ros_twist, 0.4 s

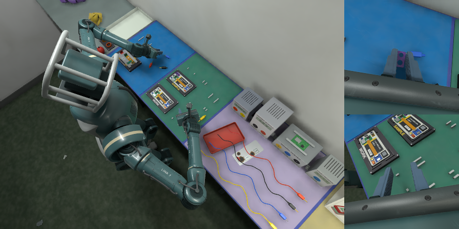R 364 -85 91, 16 79 -59, 98 -20 0, 36. L 434 390 55, 68 21 -71, 30 -96 0, 17. Base. Camera 199 -543 1110, 8 41 -91, 88 -45 -12

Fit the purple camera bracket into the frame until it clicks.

right_twist: {linear: {x: 0.086, y: -0.202, z: 0.025}, angular: {x: -0.05, y: 0.01, z: -0.53}}
right_gripper: {position: 0.036}
left_twist: {linear: {x: -0.056, y: -0.101, z: 0.016}, angular: {x: -0.01, y: 0.01, z: -0.72}}
left_gripper: {position: 0.011}
cmd_vel: {linear: {x: 0.000, y: 0.000}, angular: {z: 0.000}}
